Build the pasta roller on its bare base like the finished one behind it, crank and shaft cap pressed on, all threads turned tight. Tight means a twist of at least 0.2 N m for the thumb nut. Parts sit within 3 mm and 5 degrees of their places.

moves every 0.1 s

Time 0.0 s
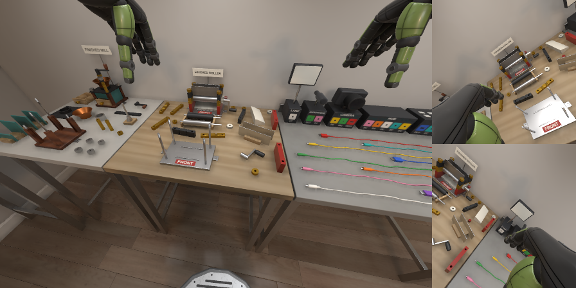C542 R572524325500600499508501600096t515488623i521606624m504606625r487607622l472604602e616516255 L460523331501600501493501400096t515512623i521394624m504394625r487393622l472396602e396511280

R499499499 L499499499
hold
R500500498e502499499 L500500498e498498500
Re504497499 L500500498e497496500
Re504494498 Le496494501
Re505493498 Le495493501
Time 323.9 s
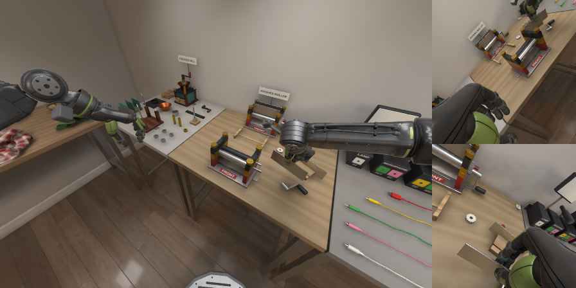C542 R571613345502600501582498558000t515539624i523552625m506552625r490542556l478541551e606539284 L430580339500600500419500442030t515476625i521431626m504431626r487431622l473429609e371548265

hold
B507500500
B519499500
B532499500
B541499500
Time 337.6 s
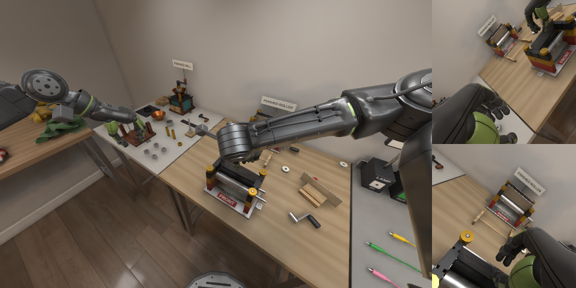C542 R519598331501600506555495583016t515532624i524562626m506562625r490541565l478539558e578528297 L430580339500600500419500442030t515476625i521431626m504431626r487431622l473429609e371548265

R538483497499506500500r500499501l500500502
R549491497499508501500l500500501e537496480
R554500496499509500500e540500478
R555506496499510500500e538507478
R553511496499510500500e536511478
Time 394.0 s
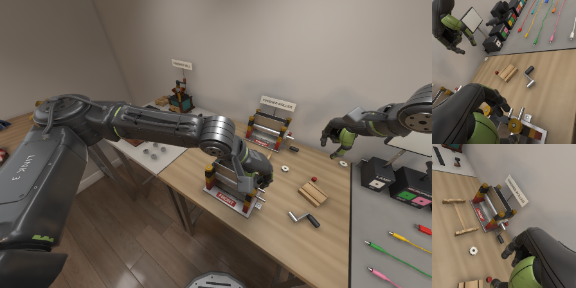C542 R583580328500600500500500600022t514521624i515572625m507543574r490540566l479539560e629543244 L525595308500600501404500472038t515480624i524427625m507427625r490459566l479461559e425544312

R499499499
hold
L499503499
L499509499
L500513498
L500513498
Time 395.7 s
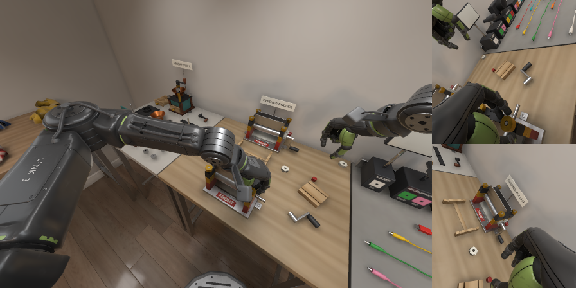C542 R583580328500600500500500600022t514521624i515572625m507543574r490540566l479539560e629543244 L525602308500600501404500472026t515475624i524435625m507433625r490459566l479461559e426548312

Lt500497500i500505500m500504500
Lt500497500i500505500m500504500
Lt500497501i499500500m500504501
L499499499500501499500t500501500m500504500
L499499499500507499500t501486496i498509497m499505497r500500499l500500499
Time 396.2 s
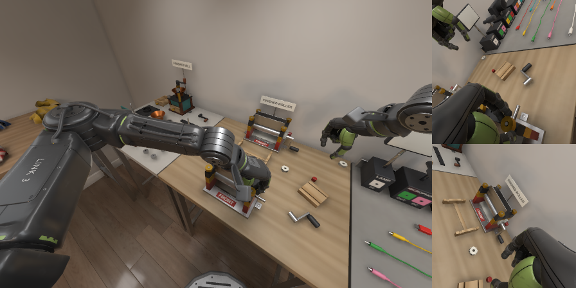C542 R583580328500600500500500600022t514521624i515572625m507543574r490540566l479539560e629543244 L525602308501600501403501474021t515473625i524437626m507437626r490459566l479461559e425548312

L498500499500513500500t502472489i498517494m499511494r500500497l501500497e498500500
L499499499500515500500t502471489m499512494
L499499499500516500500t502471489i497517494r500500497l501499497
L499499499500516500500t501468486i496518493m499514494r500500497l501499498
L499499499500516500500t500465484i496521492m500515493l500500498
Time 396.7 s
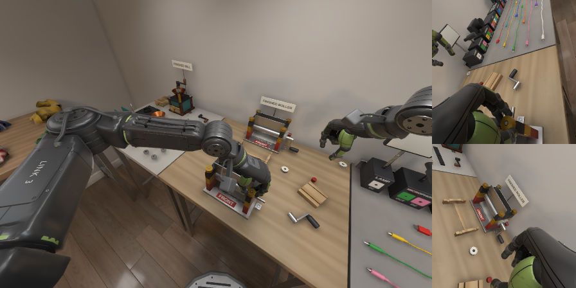C542 R583582328500600500500500600022t514521624i515572625m507543574r490540566l479539560e629544243 L525603308500600500400500502016t520470624i523438626m505440624r490459561l479460555e425551312

L499499499500516499500t499463482i496523490m500515492r500500497l500500498
L499499499500517499500l500500498
L499498498501517500500t496464482r500499497l500499498
L499498499501515500500
L499498499500510500500t494465483i501525490r500499498l500499498
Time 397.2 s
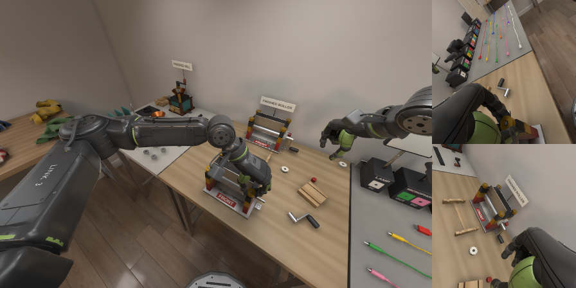C542 R583582328500600500500500600022t514521624i515572625m507543574r490540566l479539560e629544243 L525603308501600500405501530015t522469623i518437626m505440624r490459558l479460552e427556313

hold
Lt493465483r499499498l500499499
Lt492464483i503526489
L499498498500501500500t493468485i504525490m500512494
L499498498500507500500t497465483m500514493r500499499
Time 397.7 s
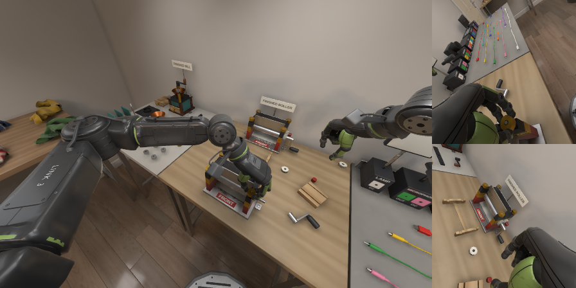C542 R583582328500600500500500600022t514521624i515572625m507543574r490540566l479539560e629544243 L525603308500600500406500534011t512468623i531444624m505440624r490458556l478458551e428556313

L499498498501513499500i492513495m500515492
L500498498501516500500t503465483i491511495
L500498498500516500500i491513494
L500498498500510500500t503466483i492518492e507502501
L500498497500504500500
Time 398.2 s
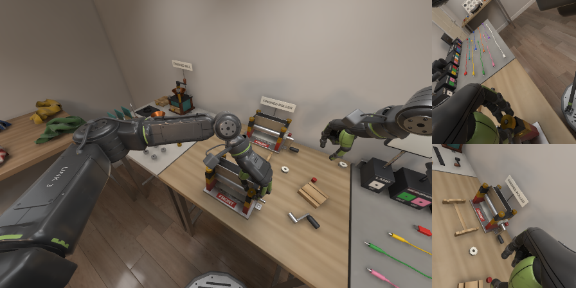C542 R583582328500600500500500600022t514521624i515572625m507543574r490540566l479539560e630544243 L525603308501600501415500553014t514468623i526438626m506440624r490457556l478458551e432559313

L500498497t502466484i493521491
hold
L500498498500502500500i495523490m500515492
L500498498500507500500
L500498498500512500500
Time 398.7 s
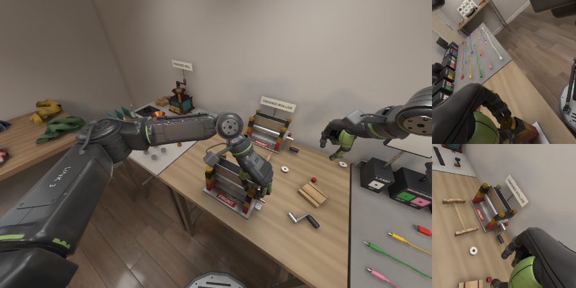C542 R583582328500600500500500600022t514521624i515572625m507543574r490540566l479539560e630544243 L525603308501600500419500559015t515469623i521437626m505440624r490457556l478458551e433560314

L499498498500509500500t501465483i498525489
hold
hold
L498498497500501499500t498465483i503527489m500513493
hold
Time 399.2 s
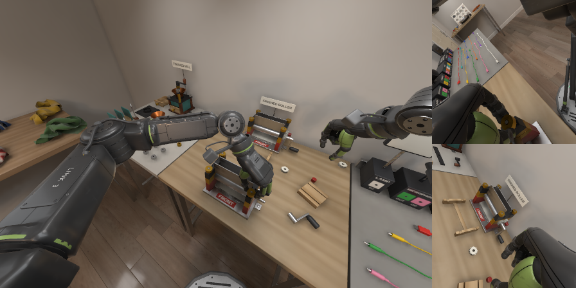C542 R583582328500600500500500600022t514521624i515572625m507543574r490540566l479539560e629544243 L525603308501600501423500563016t517469624i517436626m505441624r490457556l478458551e434561314

hold
L499499499500500500500
Lt496465483
hold
hold
L498499498t496470487i501526489m500511494
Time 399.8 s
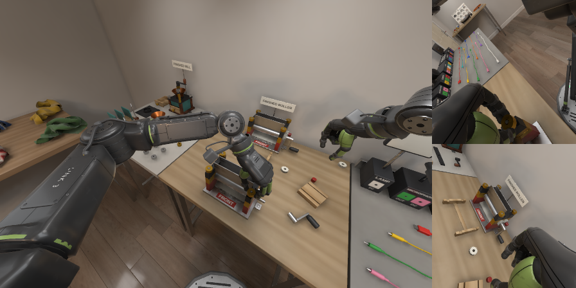C542 R583582328500600500500500600022t514521624i515572625m507543574r490540566l479539560e629544243 L525603309501600501422501563016t517469624i518436626m506441624r490457556l478458551e434561314

Lt497487496i501511497m500505498
L498498497t500501500i501499500m500499500
Lt500503500i501497500m501497500
Lt500504500i500495500m501495500
L498499498500501500500t499511500i501488500m501487501r500501504l500500502
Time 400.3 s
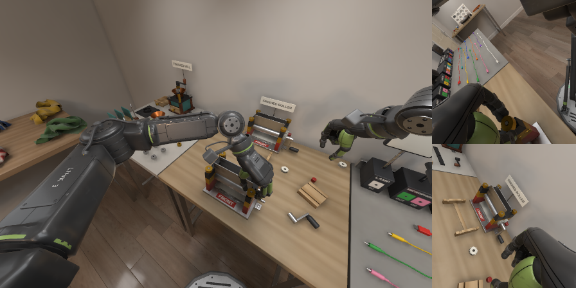C542 R583582328500600500500500600022t514521624i515572625m507543574r490540566l479539560e629544243 L525603308501600501423501563024t517473624i518432626m506436624r490457556l478458551e434561314

Lt498511500i502492499m501486500l500501503
Lt498507500i504496499m501491500r500502507l501503504
Lt499501500m500497500l501502505
Li503501500r500500504l500500503
Lr500500502l500500503
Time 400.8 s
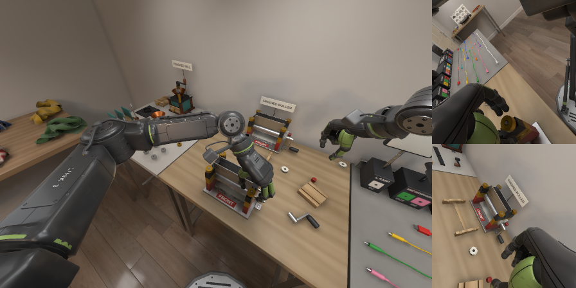C542 R583582328500600500500500600022t514521624i515572625m507543574r490540566l479539560e629544243 L525603308501600500423501564040t515481624i523426625m506425625r490459564l478460557e434561314

Lr500500502
Li501500500
Ll501500501
L499498499r500501501
L499498499500497500500
L499499499500492500500l500500501
L498499499500487500500
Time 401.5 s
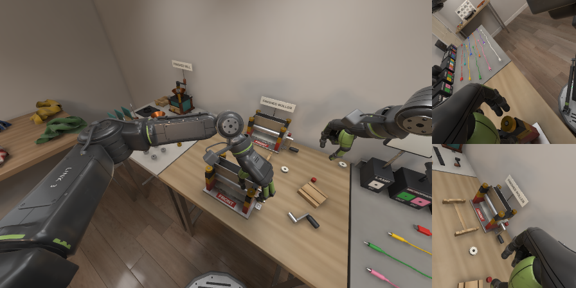C542 R583582328500600500500500600022t514521624i515572625m507543574r490540566l479539560e629544243 L525603308501600500418500557040t515481624i524426625m506425625r490460566l479461559e433560314

L498499499500484500500
L499499499500482500500
L499499499500482500500
L499499499500482500500e491488499
L499499499500481500500
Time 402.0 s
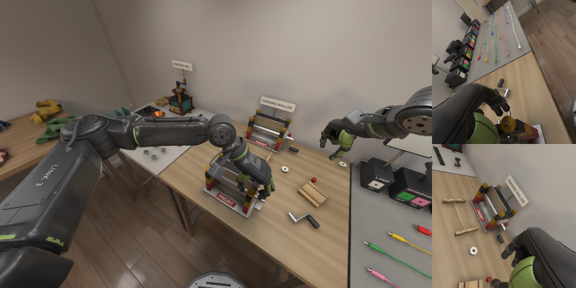C542 R583582328500600500500500600022t514521624i515572625m507543574r490540566l479539560e629544243 L525603308500600500404500526040t515481624i524426625m506425625r490460566l479461560e428556313

L498499499500481500500
L499499499500481500500
L499499499500481499500
L499499499500481500500
L499499499500482500500
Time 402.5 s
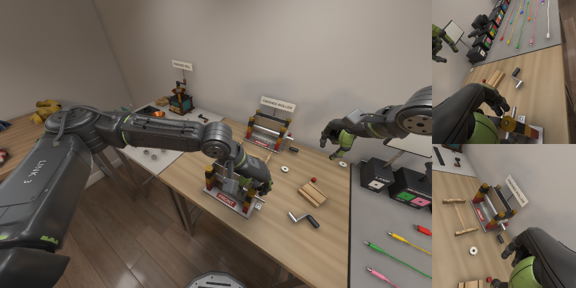C542 R583581328500600500500500600022t514521624i515572625m507543574r490540566l479539560e629544243 L525603308501600501400501491040t515481624i524426625m506425625r490460566l479461560e425550312

L499499499500483500500
L499499499500486500500
L499499498500490500500
hold
hold
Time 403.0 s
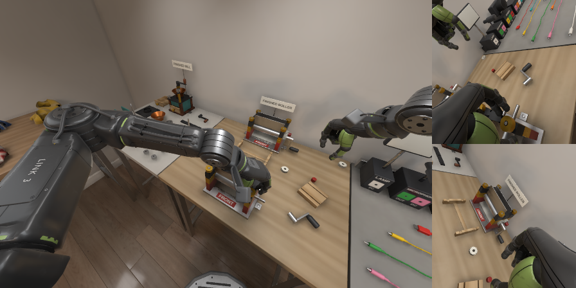C542 R583582328500600500500500600022t514521624i515572625m507543574r490540566l479539560e629544243 L525603308501600500404501472040t515481624i524426625m506425625r490460566l479461560e426549312

hold
Lt500496500i500504500m500504500
hold
Li500504500m500504500
L499499499501499500500t500497500i500504500m500504500
Lt500497500i500504500m500504500
L499499499500500500500i500504500m500504500
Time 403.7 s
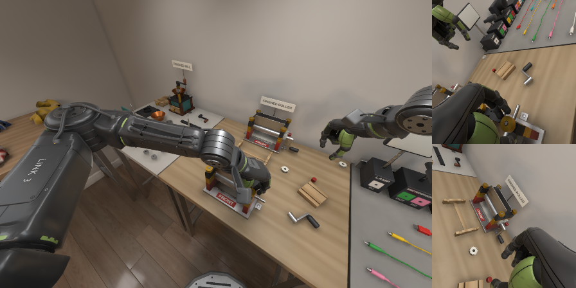C542 R583582328500600500500500600022t514521624i515572625m507543574r490540566l479539560e629544243 L525603308501600501404501472029t515476624i524432625m506432625r490460566l479461560e426549312

Lt500497500i500504500m500504500
Lt499497500i500504500m500504500
Lt499497500i500504500m500504500
Lt500497500i500504500m500504500
Lt500496500i500499500m500502500
Lt501490497i499505498m500504498r500500499l500500499
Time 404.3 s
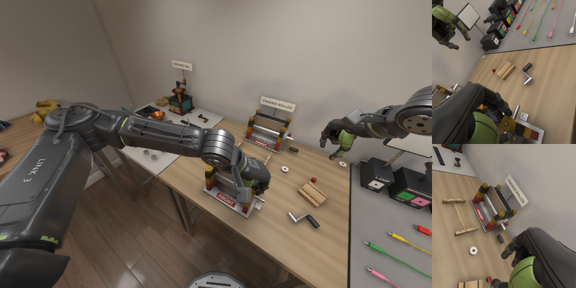C542 R583582328500600500500500600022t514521624i515572625m507543574r490540566l479539560e629544243 L525603308501600501404501472020t515472624i524436625m506437625r490460566l479461560e426549312

Lt503475491i498513495m500511494r500500497l500500497
Lt505463482i497520492m499518490l501500497
Lt504463482i497520492m499518491r500500497
Li496520492m499518491r500500497l501499497
Lm500517492
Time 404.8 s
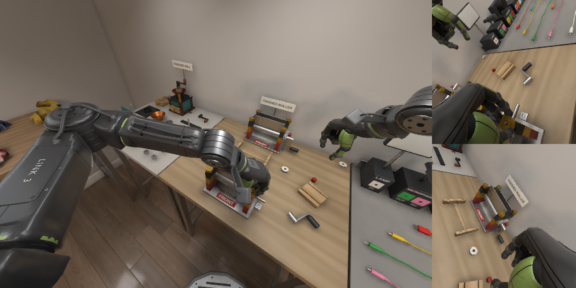C542 R583581328500600500500500600022t514521624i515572625m507543574r490540566l479539560e630544243 L525603308500600501404501472014t515468623i525439625m504440624r490460562l479460555e426549312

Lm501517492r500500497
Lr500500497l500500498
hold
Lr500499498l500500498
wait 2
Lr500499499l500499499
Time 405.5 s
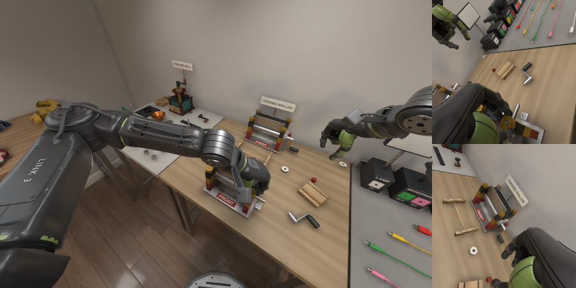C542 R583582328500600500500500600022t514521624i515572625m507543574r490540566l479539560e630544243 L525603308500600501404501472015t515469623i525439625m506439624r490459558l479460552e426549312

L499498499500503500500
L499498499500509500500
L500498499500514499500r499499499l500499499
L500498499500516499500
L500498498500515500500e501499500
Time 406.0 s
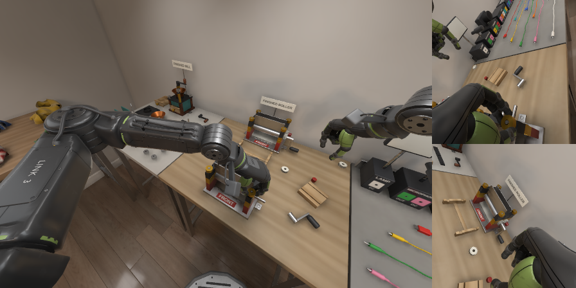C542 R583581328500600500500500600022t514521624i515572625m507543574r490540566l479539560e630543243 L525603308501600501400501492014t519469623i524438625m506441624r490458556l478458551e425550312

L500498497500511500500t499464482i496521491m500515492r500499499
L500498497500507500500
L499498497500506499500
L499498496500506499500
L499499498500500500500t495464482i495522491
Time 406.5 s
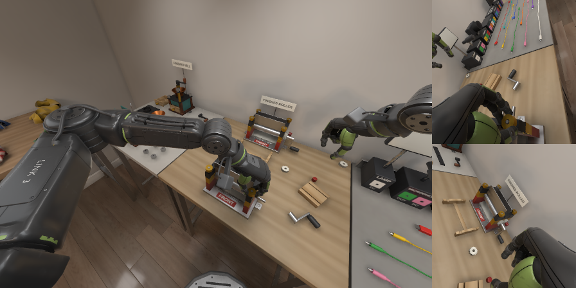C542 R583581328500600500500500600022t514521624i515572625m507543574r490540566l479539560e629543243 L525602309501600501400501503014t522468623i525437625m506441624r490457556l478458551e425550312

hold
hold
Lt494464483
hold
hold
L499499497500506500500t493464482
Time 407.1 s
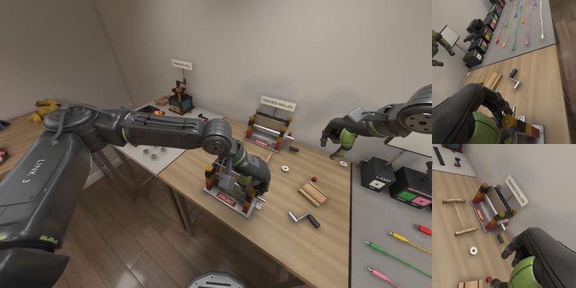C542 R583581328500600500500500600022t514521624i515572625m507543574r490540566l479539560e629543243 L525602309501600501400501502014t521468623i525437625m506441624r490457556l478458551e425549312

L500498495499513500500
L500498494499513500500t492464482
hold
hold
L499498498500500500500t491464482m499513493
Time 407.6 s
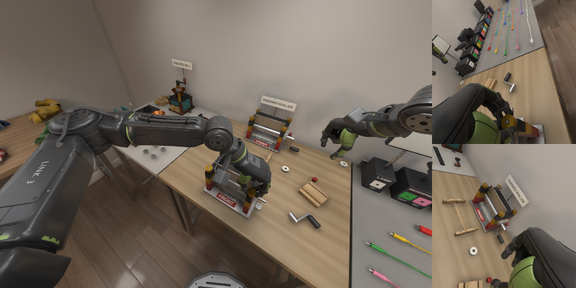C542 R583581328500600500500500600022t514521624i515572625m507543574r490540566l479539560e630543242 L525602308501600501401501514014t521468623i525438625m506441624r490457556l478458551e426551312

hold
L499499498
Lt492465482i495521491m501515492
hold
R500500500i500501500 Lt496471487i497517493m501513493
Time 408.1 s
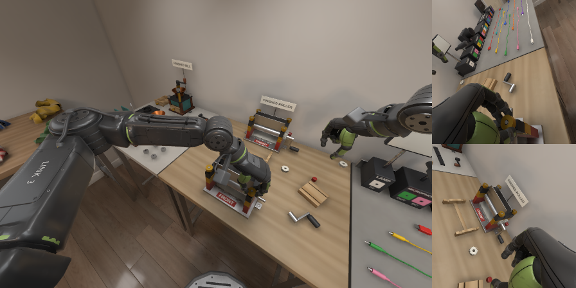C542 R583581328500600500500500600022t514521624i515572625m507543574r490540566l479539560e630543243 L525602308501600500401501513014t518468623i524438625m505441624r490457556l478458551e426552312

R506504503500502499500 Lt496488497i500507498m500505498
R514510507499504498500 Lt500501500i501500500m499499500
R523516512499507497500 Lt499503500i500497500m499497500
R530521516499509496500 L499499499t499504499i500495500m500494500
R534524518499509496500 Lt497509500i500490500m501487501r500502503l500501501
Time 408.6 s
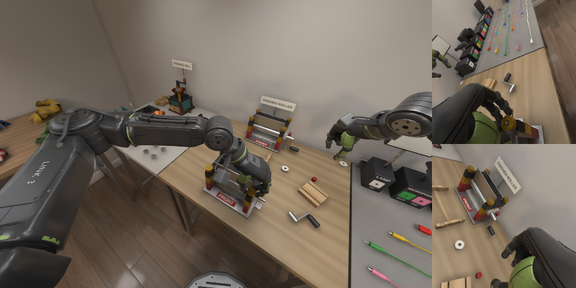C542 R595589335505600498511502599022t514521624i515573625m507544574r490540566l479539560e629545245 L525602309501600500401501514023t519473623i525434625m503437624r490457556l478458551e426552313

R535525518499510496500 L499497499t496509500i499492500m502488501r500502506l501502505
R535525518499510495500 L498489499t497506501i499496500m502493501r500501505l500502504
R535524519500510495500 L496479500t498501501r500500503l501502504
R535525518499510495500e495500516 L484477504500497500500r500500502l500501504
R535525518499510495500e494500518 L469481509500493500500m501500500r500500502l501500504
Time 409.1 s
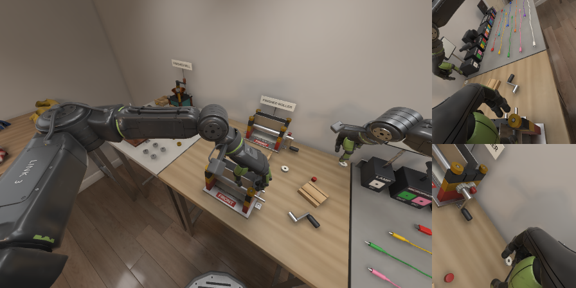C542 R615604345512599493530503595022t514521624i515573625m507544574r490540566l479539560e627546251 L520594310501600501401501511037t515479625i524428625m506427626r490459562l478461557e422548312

R534524519500510495500e493503520 L457486513500490500500r500500502
R534525519499510495500e491504523 L452490514500489500500r500500502
R535524519499510495500 L452491514500489500500r500500502l500500501
R536524519500510495500 L452492515500490500500r500500502
R534524518500510496500 L453492515500490500500e464498475
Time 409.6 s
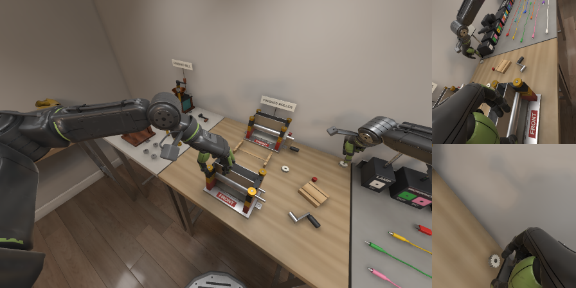C542 R636619356519597488548501588022t514521624i515573625m507544574r490540566l479539560e623549264 L495589318501600501400501490036t515479625i524428625m506427626r490459565l479461560e400547301

R531522517499509496500 L452492515500489500500
R524516513500507497500 L451492514500489501500
R515510508500505498500 L451492514500489501500
R507504504 L452492515500489500500
L452492515500489500500
